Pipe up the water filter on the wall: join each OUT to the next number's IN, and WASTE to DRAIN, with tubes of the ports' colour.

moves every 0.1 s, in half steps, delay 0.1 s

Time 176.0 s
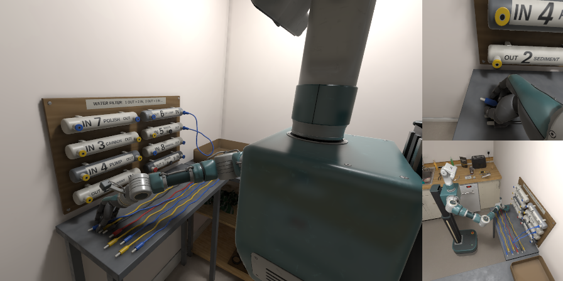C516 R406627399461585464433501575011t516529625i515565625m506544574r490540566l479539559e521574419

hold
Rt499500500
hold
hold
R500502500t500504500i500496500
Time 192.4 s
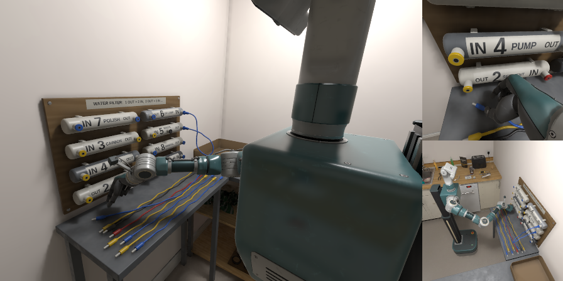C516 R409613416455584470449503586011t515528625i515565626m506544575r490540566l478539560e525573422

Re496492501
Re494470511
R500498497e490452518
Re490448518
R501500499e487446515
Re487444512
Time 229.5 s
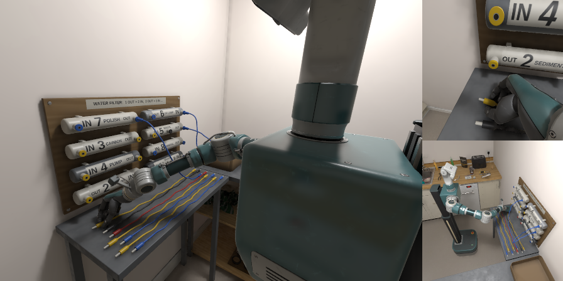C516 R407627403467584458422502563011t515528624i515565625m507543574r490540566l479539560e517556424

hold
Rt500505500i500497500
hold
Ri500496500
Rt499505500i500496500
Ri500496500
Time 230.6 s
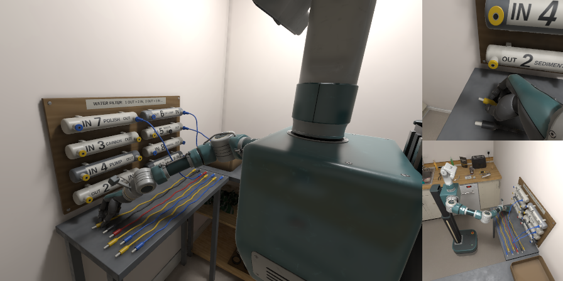C516 R407627403467585458422502563002t516535624i516560625m507543574r490540565l479539559e517556423

Rm500500497r500500497
Ri502490497m500500497r500500497l501501498
R501502496m500500497l501500498
Rm500500497r500500497l500500498
Rm500500497r500500497l500500498
hold
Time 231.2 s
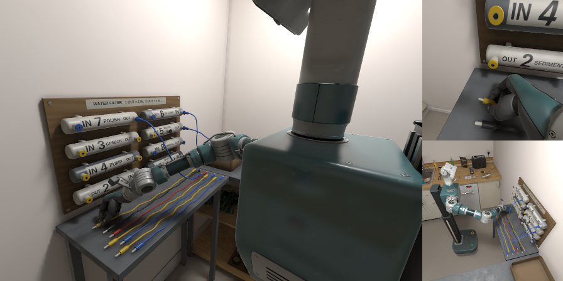C516 R407627403467585458422502563000t516536624i516559625m507544568r490540561l479540555e517556423

Rm500500497r500501497l500501498
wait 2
Rt500510497m500501498r499501499l500501499
R501500496
R501498496t500509497i501491497r499501499l500501499
R501494496r500502499
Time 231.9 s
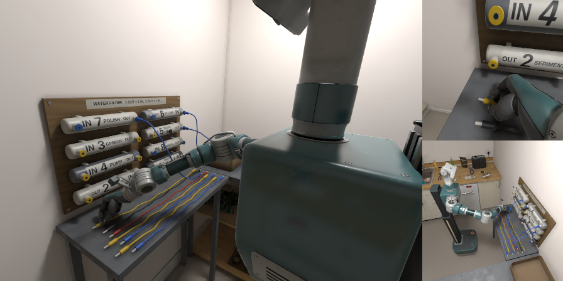C516 R407627403467585458422502563001t516536624i516559625m507545563r490542556l478541552e517556423

Rt500506498i500495498
R501496499t500504499i500497499m500500501r500500501l501499501
Rm500500503r500499503l501499502
Rr500499503l501499503
Rm500499503
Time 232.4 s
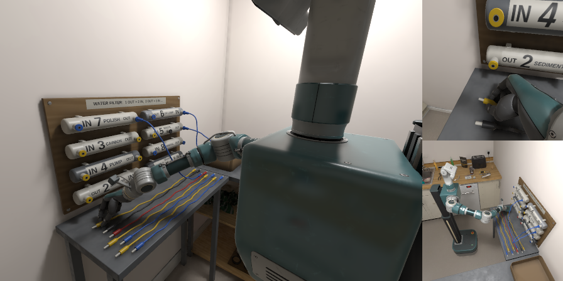C516 R407626403468585458422502563002t516535624i516560625m507544565r490542558l479541553e517556424

R501498499i501495499r500500501
hold
Rt501505499
R503496497
R503490497
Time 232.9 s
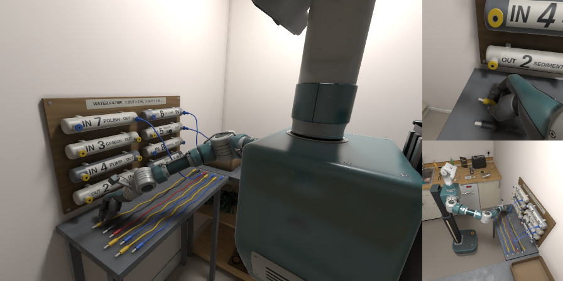C516 R407626403468585458422502563002t516535624i516560625m507544567r490542559l479541554e518556424

R500484497
R500476497501502501500
R503468497503504500500
R504462499503510500500
R503462503503514500500e503482506
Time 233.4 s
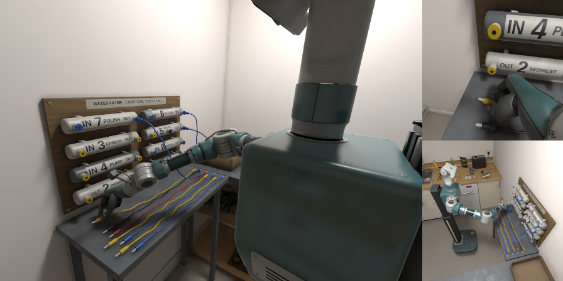C516 R407620404466585459424501565001t516535624i516560625m507544567r490542559l479541554e519554425

R507466507504516496500
R507468510504518493500
R508468514504522493500
R511470517504524493500
R511470520506524492500
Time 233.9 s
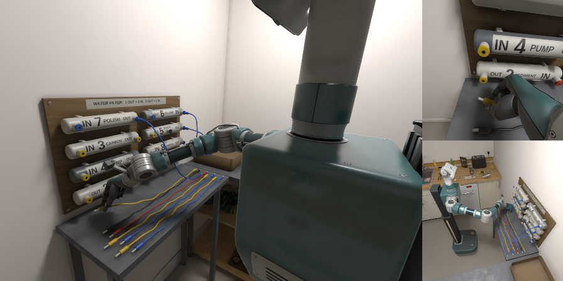C516 R409612408463588469437501577001t516535624i516560625m507544567r490542559l479541554e519549426

R511472520506522492500
R510472519506522492500
R511474520507524493500
R512476521509524495500e490480496
R512476521510524496500e489482494
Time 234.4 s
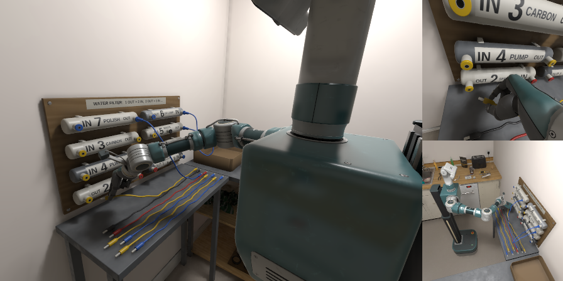C516 R412605414464591481455501589001t516535624i516560625m507544567r490542559l479541554e518544426

R514478520510524496500e489482494
R514482517511522497500
R512484516513522499500
R512484516514522500500
R514484517514522500500
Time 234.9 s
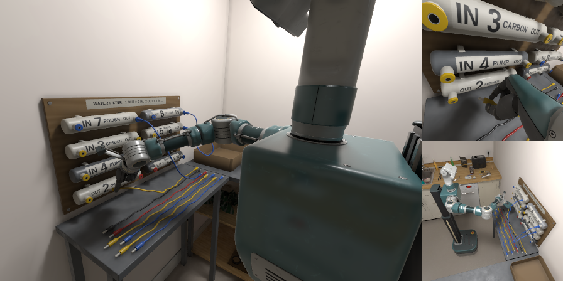C516 R415600420463593498475492597001t516535624i516560625m507544567r490542559l479541554e516539425

R514484517514522500500
R514486517516520502500
R515488516516520502500
R517488517516520502500
R517486517516522502500
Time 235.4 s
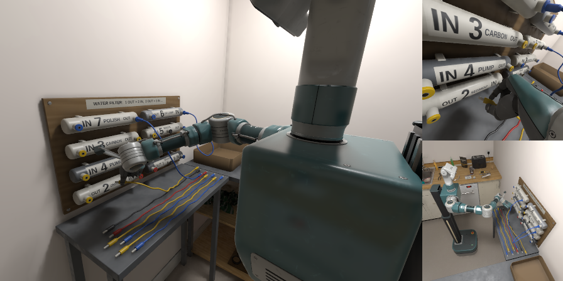C516 R419596426464591518494479598001t516535625i516560625m507544567r490542559l479541554e513538423

R518486519514522503500e489494491
R519486520515520505500
R524486522515520505500
R526486525514520503500
R529484527514520506500
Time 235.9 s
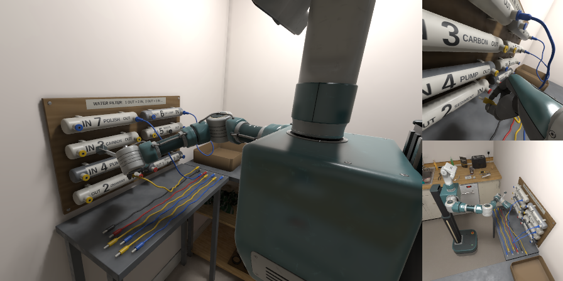C516 R426592434466586538516465592001t516535625i516560625m507544567r490542559l479541554e511537422

R532482530514522506500
R533482532514522506500e503496503
R532480533514520509500e506496506
R529480533513518510500e510498507
R526482530510518507500e508500506
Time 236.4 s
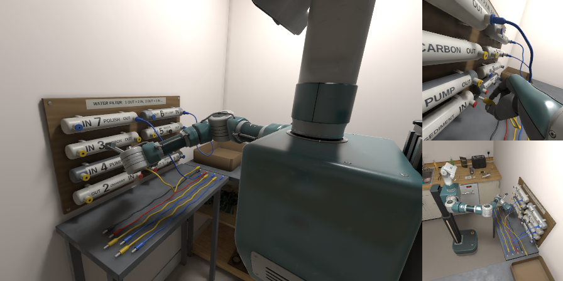C516 R434587443469579553533457584001t516535625i516560625m507544567r490542559l479541554e513537423

R519484526508516506500
R511488523510514504500
R498494518508514503500
R488496514506512500500
R484496510503508500500
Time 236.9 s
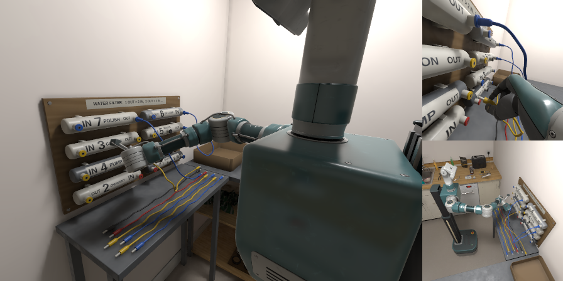C516 R437584450474573563547452574001t516535625i516560625m507544567r490542559l479541554e513537423

R484498507503506500500
R491498503
hold
hold
hold
R497500500499492496500
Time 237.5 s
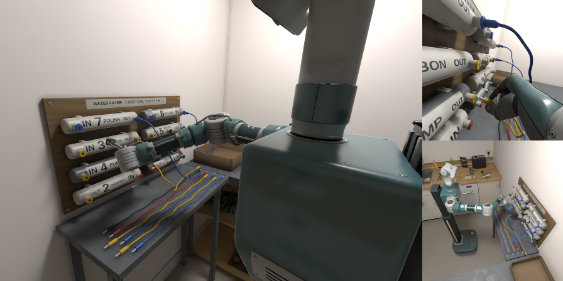C516 R434584452476572565549451572001t516535625i516560625m507544567r490542559l479541554e509538420

R494502503496486493500
R496502504496488493500
R497500500497492494500
hold
R500498497500498500500
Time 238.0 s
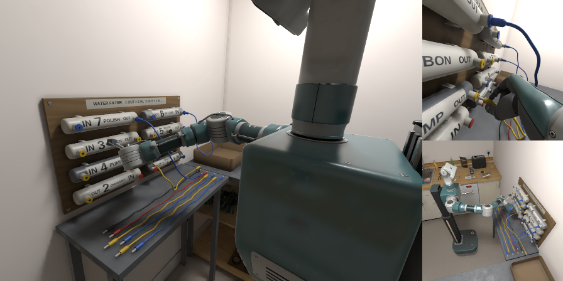C516 R433585453475575561541451577001t516535625i516560625m507544567r490542559l479541554e511537422

hold
hold
R500498497
hold
R499498499t499504499e494496497
R496498499
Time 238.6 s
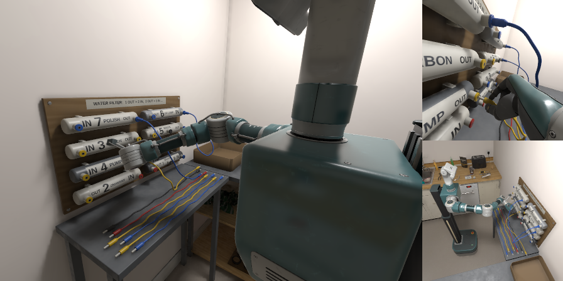C516 R433585453474575561540451577001t516535625i516560625m507544567r490542559l479541554e512537422

R496498499
R499500499r500500501
R499498499
R497496497
R497494494
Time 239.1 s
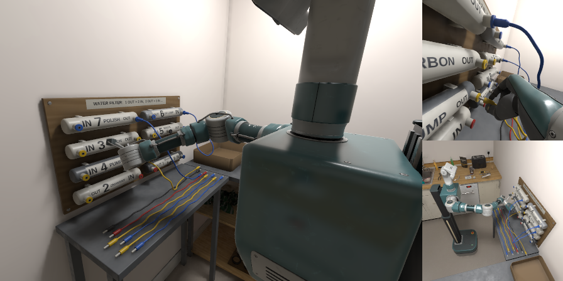C516 R432584454474575561540451577002t516535625i516560625m507544567r490542560l479541554e511537422

R497494494
R499494496
hold
hold
hold
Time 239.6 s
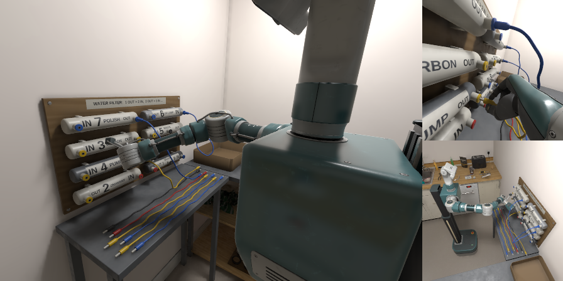C516 R431584453474575561540451577002t516535625i516560625m507544567r490542560l479541554e510536421

R499498496t500505498
Rt500506498i500494498r500500499
R496498496i501494498
Rm500501499l500500499
R497498497
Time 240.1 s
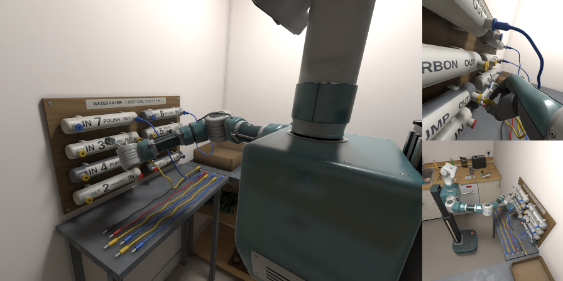C516 R431583453474575561540451577001t516535624i516559625m507544567r490542560l479541554e510536421

R496498499
R496500499
R496500499t501507498i501493498
Rt502508498i501492498m500500499r500500499
Rt502509497i501491497m500500498r499501498l500501499
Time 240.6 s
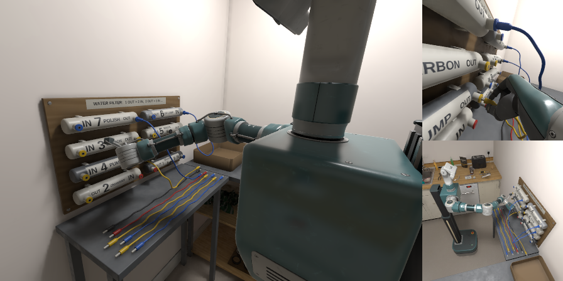C516 R430584454474575561540451577002t515535624i516559625m507544566r490542559l479541554e509537420

Rt502510497i502490497l500501498
Rt502512496i502488496m500500498r500501498
Rt501513496i502487496
Rl500500499
R500498497
R500498494
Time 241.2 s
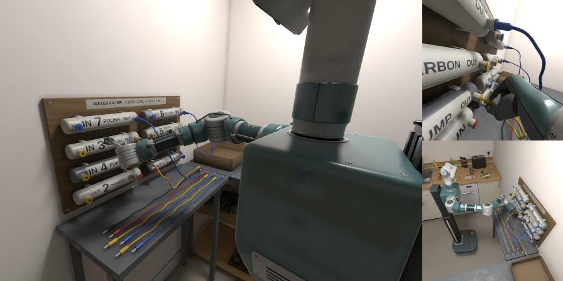C516 R430584454474575561540451577001t516536624i516559625m507545563r490543556l478542551e509537420

hold
R500496497t502510497i502489496m499501499r500500499
R500498500t501506498i501493497
Rt501505499i501494498m500500501r500500501l501500501
R501502499t501506498m500499502
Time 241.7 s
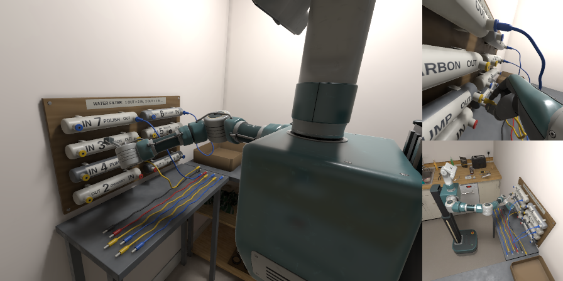C516 R430583453474575561540451577002t516536624i516559625m506545563r490543556l478541551e509537420

R500500497t501508498i501493498
R499498499t501507498i501494498
Rt501506498
Rt501507498i501493498
Rt501509498i501492498
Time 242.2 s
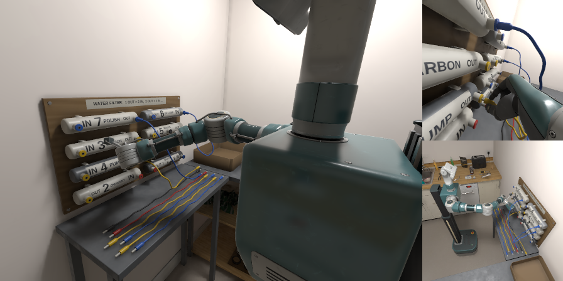C516 R430584454474575561540451577001t516535624i516559625m506544564r490543557l479541552e509537420

Rt501510497i501491497m500500499r500500499
Rt502512496i502488496l500500499
R499498496t502513496i502487496m500501499
R500498494t502512496
hold
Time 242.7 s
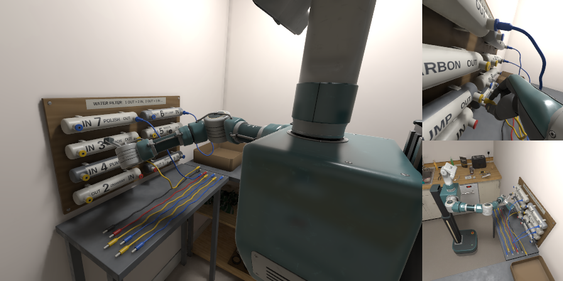C516 R430584454474575561540451577000t516536624i516559625m506545563r490543557l478541551e509537420

Rt501510497i502489496
R500498497t500506498i501493497
R500498500t500505499i501495498m500500501l500500501
Rm500499502r499500501
R501500499l501500502
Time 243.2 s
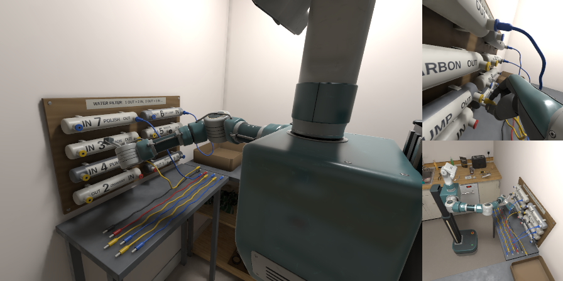C516 R430583454474575561540451577002t516535625i516559625m506545564r490543556l478541551e509537420

R500500497t501506498r500499502
hold
hold
R496498499t502509497i501491497
R490498501t502512496i502488496m500500499r500501499l500500499
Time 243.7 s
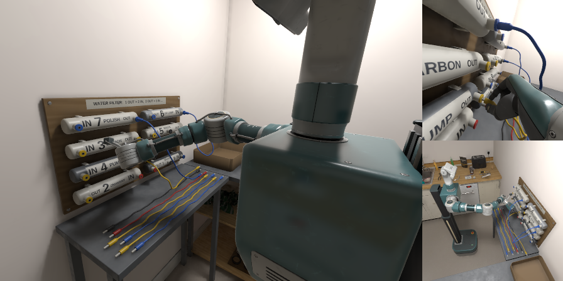C516 R430584454474575561540451577000t515536624i516559625m507544565r490542559l479541553e509537420

R489498503t502513496i502487496m500501499r500501498
R489500503t502515495i502485495l500500498
R489502503t503517494i503483493m500501499
R489502503t504519493i504480492r499500499
Rt504516494i503484493
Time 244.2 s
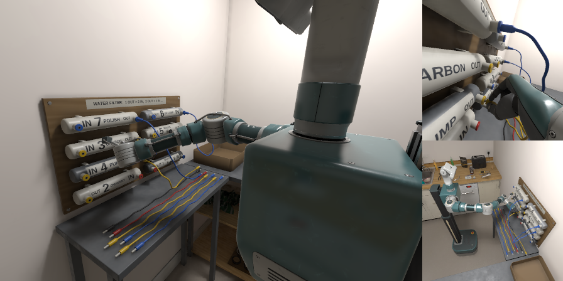C516 R428583454474575561540451577000t515540623i516555624m507545563r490543557l478541551e508537419

Rt500509497i500490496m500499501r500500501l500500501
Rt501510496i498489495m500499502
Rt501506498i500492497l501500502
Rt501503499i500495498m500500502r500499501
R501502499t501499500i500498499m500500502r500499502
R500496497t500492501i499504500m500499505r500498504l500500502
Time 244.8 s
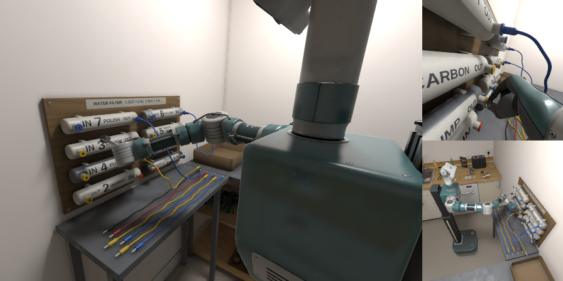C516 R426582455474575561540451577000t515543622i517555624m507544565r490542558l479541553e507537419

Rt500487502i499509501m500500504r500497504l501498504
R501496496t499487502r500499506l500499503
R506496494t499493501i499506501m500500502
R510496493m500500502r500501503l500500502
R513500493e504494504
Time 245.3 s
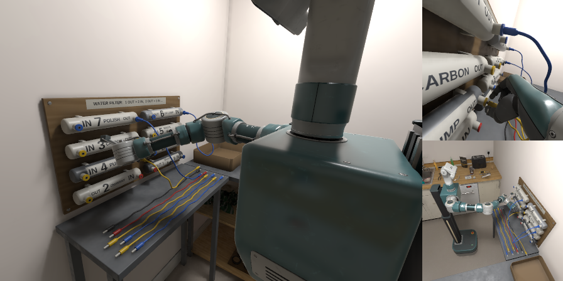C516 R427582455474575561540451577009t515530624i516563625m507544570r490540565l478540557e508537419

R514502492m499500502
R513504493l500500501
R511506497m500500502
R507506502
R504504501m500500501l500499501
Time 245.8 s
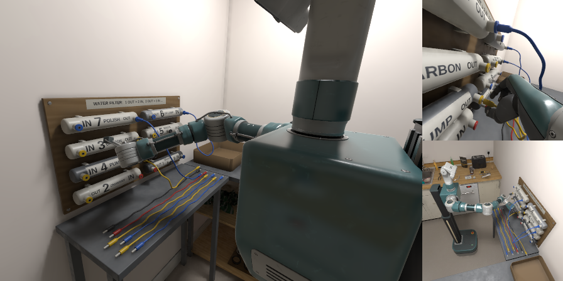C516 R430583454474575561540451577010t515529624i515565625m506544573r490540566l478540559e510536421

R501502499
hold
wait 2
Rt500505500i500496500
hold
R499498496t500505500i500496500
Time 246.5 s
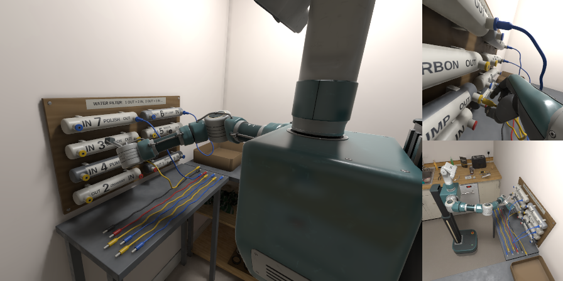C516 R430584454474575561540451577007t515531625i515563625m506544574r490540566l478539560e510537421

Rt501500500i500495500
Ri501496500
hold
Rt501512497i502491497m500500499r500500499l501500499
Rt502522493i503482493m500500497r500500497l501500497
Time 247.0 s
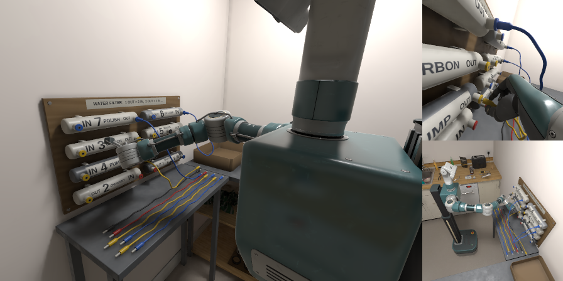C516 R430584454474575561540451577005t515532625i516558626m506544574r490540566l478539560e510537421

Rt503528488i504476488
Rt503526489i504476488m500500497r500500497l501500497
Rt502526489i504475488m500500497r500500497l501501497
R500500497m500500497r500500497
Rt502519493i503482492m500500497r500500497l500500498
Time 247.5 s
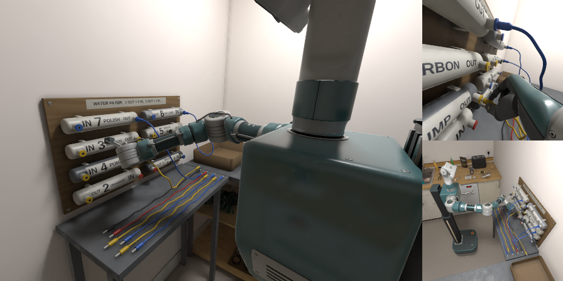C516 R430583454474575561540451577000t515536624i516557625m506544569r490540561l479540555e510537421

Rt501512496i501489496m500500497r500500497l500500498
Rm500500497l500500498
R499500499m500500497r499501498l500501498
Ri502488496m500500497
Rt501513496i502486495r500501499l500501499
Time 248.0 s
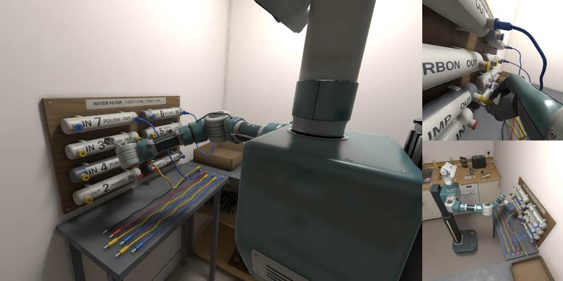C516 R430584454474575561540451577001t515535624i516558625m506544565r490540558l479540552e510537421

Rt502516495i503484494m500501498r500501499l500501499
Rt502518494i503482493
Rt503520492i504480491r500501499
Rt503524490i504476489r500501499
R499502499t503526489i504474487
R494502500r499501499
R494504500i502475488
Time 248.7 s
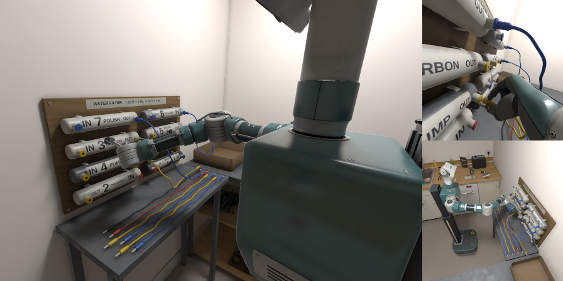C516 R430583454474575561540451577000t515536624i519557625m506545563r490542556l478541551e509537420

R496504501t505526489
R493504501
R490506504
R487506504
R487506504
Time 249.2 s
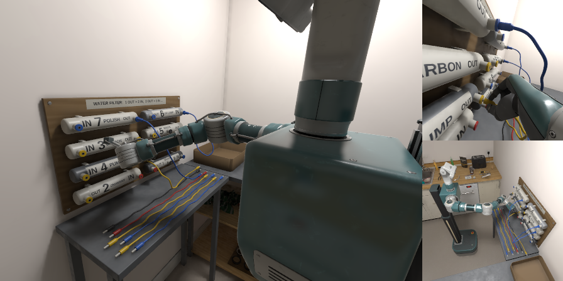C516 R430583454474575561540451577000t513536624i517557625m506545563r489543556l478541551e509537420

R489506505
Rt507526489i504476489
hold
hold
Rt509533484i507469483
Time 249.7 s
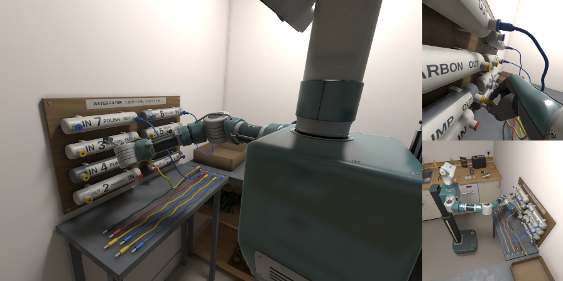C516 R429583455475575561540451577000t513536624i516557625m506545563r489543556l478541551e508538419

R490504504t509535482i507467481
hold
hold
R489504503
R487504504
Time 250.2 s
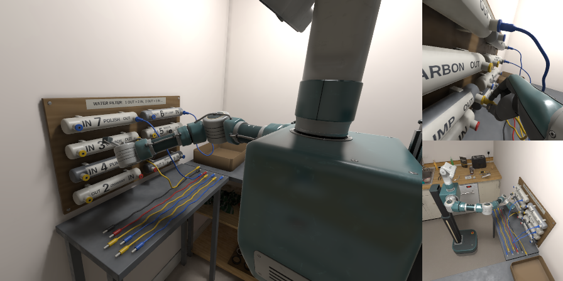C516 R429583455475575561540451577000t514537624i516557625m506545562r489543556l478541551e508537419

R487504504
R487504504
Rt507535482
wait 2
R493504504t504519493i504482492
R497504503t501500500i500499500
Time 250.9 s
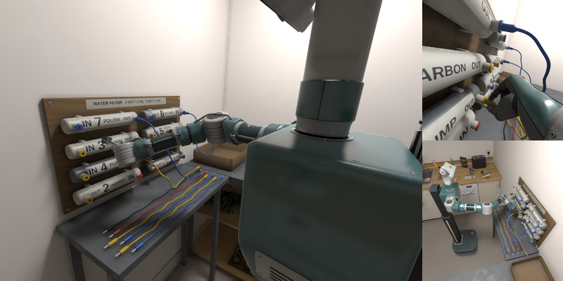C516 R428583455475575561541451577000t512537623i516557625m506545562r489543556l478541551e507538418

R500504503t501499500i499501500
R504502499t501498500i496503500
R513498490t501498500i499503500
R519490479499498499500t501498500i499503500
R522486462496494496500t501493500i499507500m500499504r500499504l500500502
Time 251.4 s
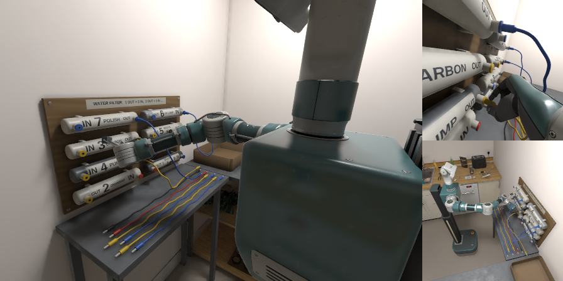C516 R428583455474575561540451577003t512534624i516559625m506545562r489543556l478541551e508537420

R521488447495488491500t502494500l500499503
R515500432490482487500i499504500m500499508r500498507l501498506
R514514422488480484500m500500505l500499503
R519526418488478479500t501500501m500501504r500500503
R524532418488474476500m500500502r500500502l500500502
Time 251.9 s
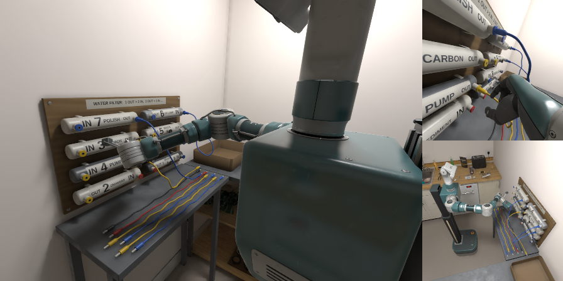C516 R433583440474581552526454585012t514528624i515566625m506544570r490541562l478540556e513535423

R533532427486474474500m500500502r500500502
R545532437486476474500m500500502
R558532450486478474500m500500502r500500502l501500502
R569532465488478473500
R577532485486478471500m500500502
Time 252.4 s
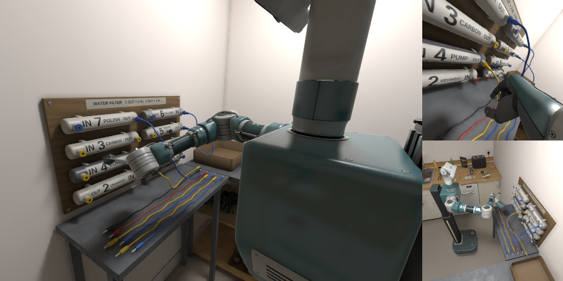C516 R443592421484592536496462593012t515528625i515566625m507544573r490541565l478540558e517536426

R583530500488478470500
R583528520489478469500
R581524536492480469500
R573522552494478470500
R565518565496476470500e573442518
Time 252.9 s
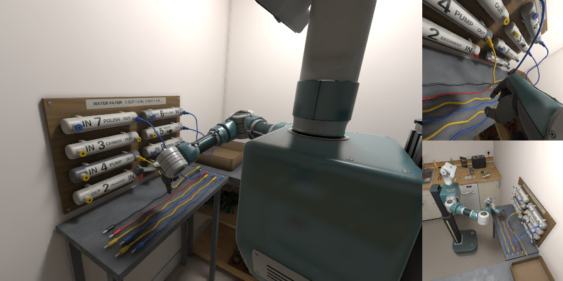C516 R466600423504597525469477592012t515528625i515566625m507544574r490541566l479540559e535536435

R556516579501476472500e568444513
R546510589502476473500e572474511
R539512596503476475500e568494510
R531510601505474476500e558494505
R525510601509474478500e548502504
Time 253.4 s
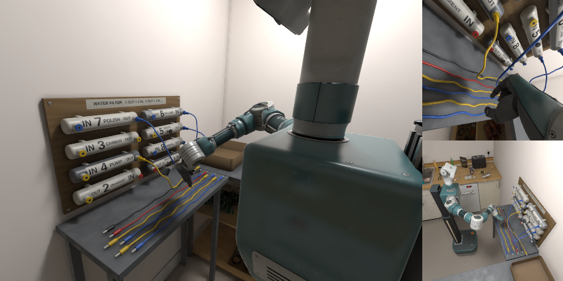C516 R481605445523593527444489582012t515528625i515566625m507544575r490541566l479540559e555528439

R519506601510474479500e542518504
R516506601509474480500
R515508602510474482500
R512508602512474483500
R509506602513474485500e513524502
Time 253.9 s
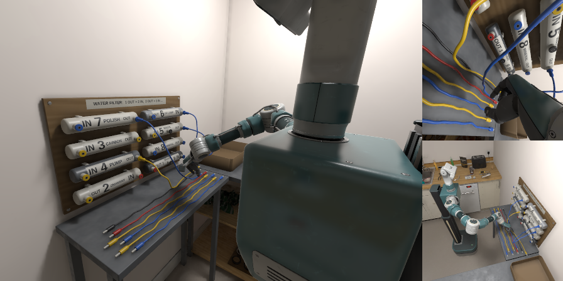C516 R487607474533585540425497566012t515528625i515566625m507544575r490541566l479540559e565530439

R508506598514476486500e504522501
R510508594513478488500
R504506582513478490500
R503508567510482493500
R502516545507488496500e491528503
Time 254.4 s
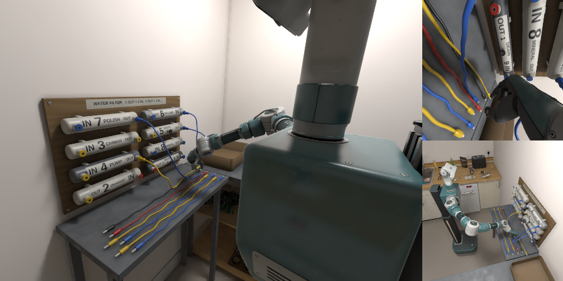C516 R490609501533576556413502549012t515528625i515566625m507544575r490541566l479540559e566533440

R501522527506492497500
R503516511
hold
hold
hold
